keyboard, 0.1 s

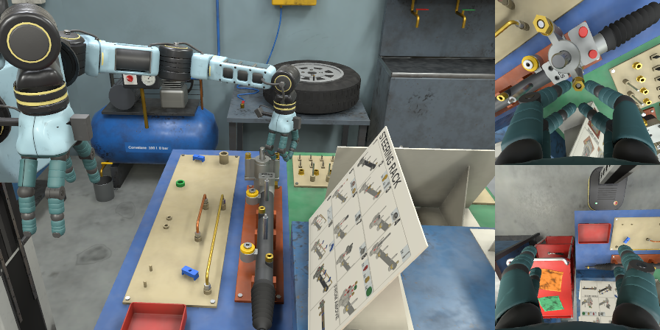R -252 346 548, 0 100 0, 6 0 100, 112, tips 19 -66 131, 19 66 131, -19 66 131, -19 -66 131. L 99 607 1188, -1 100 -1, 54 1 84, 18, tips 19 17 131, 19 -17 131, -19 -9 128, -19 9 128. Base. Camera 757, 0 47 88, 100 0 0

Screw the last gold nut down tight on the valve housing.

L> w3 q12
